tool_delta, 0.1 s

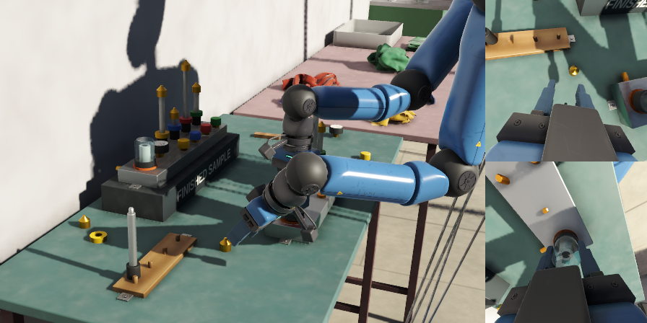R 130 572 1297, 0 100 0, 77 0 -64, 46. L 17 587 1154, -49 77 42, 65 0 76, 42. Base. Camera 655, 1 35 94, 100 -3 0

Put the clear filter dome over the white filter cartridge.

R500500500500500510515 L500500500 B500500500
